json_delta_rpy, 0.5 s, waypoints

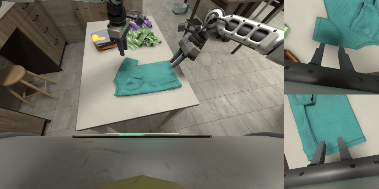R 482 -162 909, -12 50 -86, 99 4 -12, 30. L 521 91 955, 0 0 -100, -97 26 0, 35. Base. Head 0 62. Camera 104 0 1268, 47 0 -88, 0 -100 0

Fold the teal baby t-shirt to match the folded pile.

{"right": {"position": {"x": 27.5, "y": 13.4, "z": 25.4}, "rotation": {"roll": -16.2, "pitch": -4.1, "yaw": 9.0}}, "left": {"position": {"x": 0.1, "y": -0.2, "z": -0.1}}}
